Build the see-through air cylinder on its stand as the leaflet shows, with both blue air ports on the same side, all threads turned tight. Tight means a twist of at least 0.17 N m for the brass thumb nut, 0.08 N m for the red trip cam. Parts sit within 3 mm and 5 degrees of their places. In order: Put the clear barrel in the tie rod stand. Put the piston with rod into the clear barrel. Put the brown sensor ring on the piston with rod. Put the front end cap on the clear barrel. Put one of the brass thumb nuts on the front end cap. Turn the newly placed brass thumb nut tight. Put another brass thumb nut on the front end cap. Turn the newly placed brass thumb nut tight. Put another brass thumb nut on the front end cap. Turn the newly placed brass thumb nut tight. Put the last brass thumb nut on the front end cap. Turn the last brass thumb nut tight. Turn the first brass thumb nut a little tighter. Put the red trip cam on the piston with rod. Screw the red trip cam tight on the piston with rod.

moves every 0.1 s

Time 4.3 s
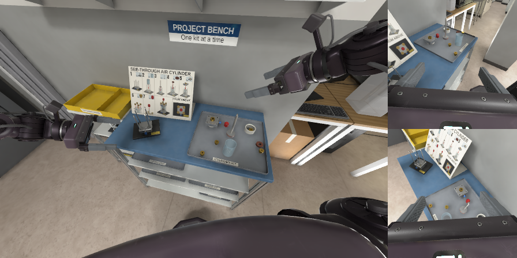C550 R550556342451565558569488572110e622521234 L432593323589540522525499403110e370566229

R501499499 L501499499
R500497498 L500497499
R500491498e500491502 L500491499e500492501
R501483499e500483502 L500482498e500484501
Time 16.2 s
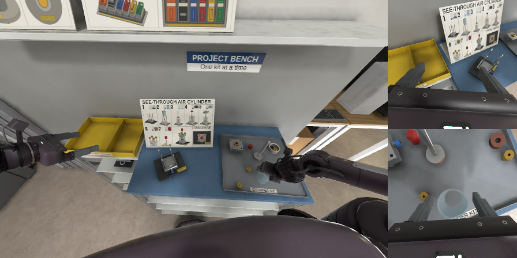C549 R593660312516593534591500458080e630552245 L401601321542557570585500448110e374552196

hold
hold
R500499499500500500460
R500500499500500500460
R500500500500500500460
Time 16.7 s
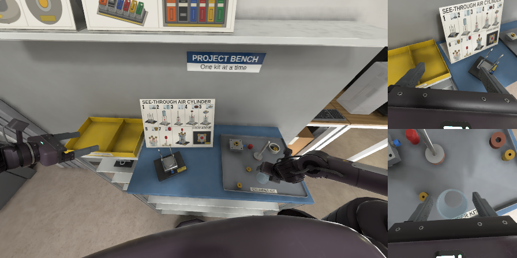C549 R593660312516593534591500458077e630553245 L401601321542557570585500448110e374552197

R501500499500500500460
R500499499500500500460
R500499499500500500490
R500499499500500500490
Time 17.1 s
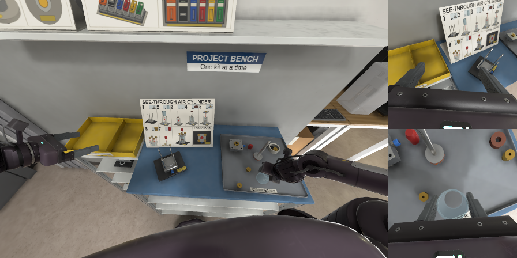C549 R593660312516593534591500458056e629553245 L401601321542557570585500448110e374552196

R501499499500500500490
hold
hold
R500500499
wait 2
R500490499e500503492
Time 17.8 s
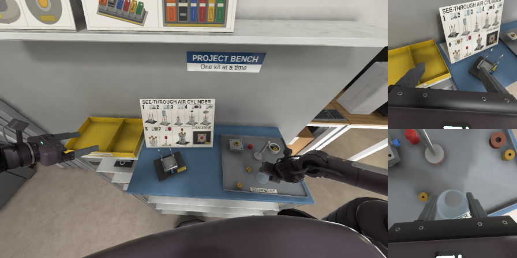C549 R593660312516593534591500458056e629553245 L401601321542557570585500448110e374552196

R499480500
R497474501
R493471504500499500500
R483474512500496500500
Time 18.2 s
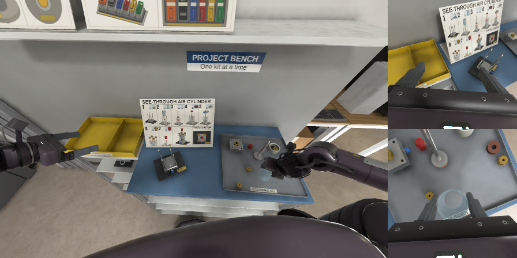C549 R591649313515593534591500459056e629553241 L401601321542557570585500448110e374552197

R473479519500494499500
R465482525500493499500
R461483527500493500500
R458483525500493500500
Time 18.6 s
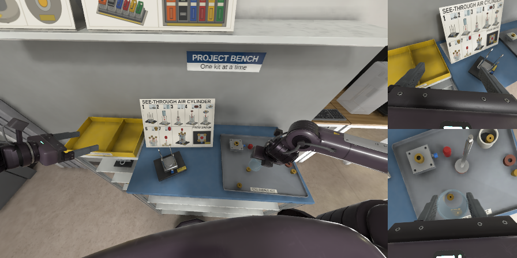C550 R577641324512593535595500468056e628554260 L401601321542558570585500448110e374552196

R456483522500492500500
R455483517500491500500e478494552
R454483513500491500500e475492549
R453482509501492500500e471490546
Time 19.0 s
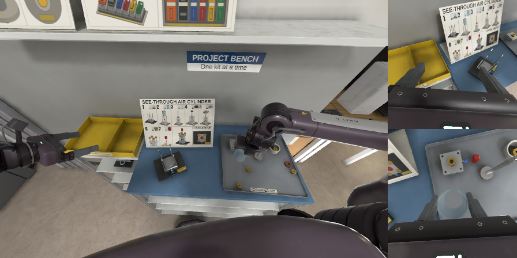C550 R557634332508593536598499481056e619552283 L401601321542557570585500448110e374552196

R451483504500492501500e467483543
R450483500500491501500e462475540
R451483497500491500500e459467535
R452482494500491500500e455461529
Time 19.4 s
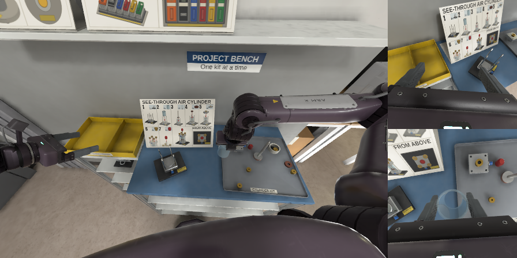C550 R535627333503593537600500494056e603542300 L401601321542558570585500448110e374552196

R452482494500492500500e453457522
R453481493500491500500e452459515
R454481493500490500500e456470510
R453481493500490501500e460483509
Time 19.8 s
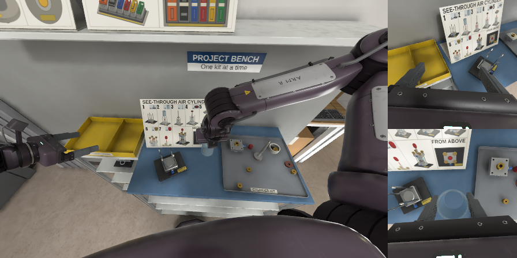C550 R514619331498593538600499507056e583525308 L401601321543557570585500448110e374552196

R452483493500490501500e462489508
R451487495500490500500
R450493498500490500500
R450499501500490501500
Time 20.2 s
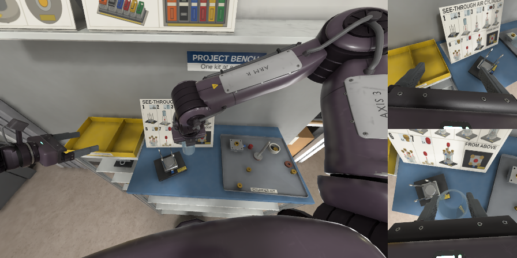C550 R491613330493593536597499522056e564521311 L401601321542557570585500448110e374552196

R451505504500490501500
R454508505500491500500e460507503
R458509505500492500500e464507501
R469507504500494501500e473507500
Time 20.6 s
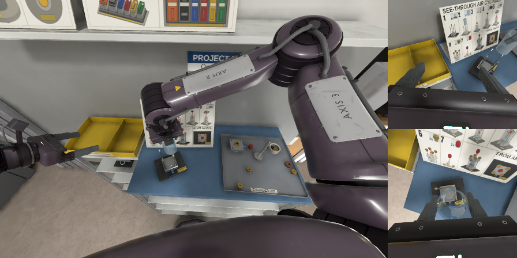C550 R471617332488593534593499536056e548524313 L401601321543557570585500448110e375552196

R481505502501496501500
R492501501501498501500
hold
hold
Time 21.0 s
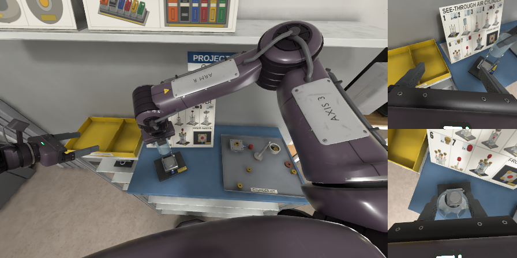C550 R465618333486593534592500539056e543526313 L402601321543557570585500448110e375552196

hold
hold
hold
R502500499
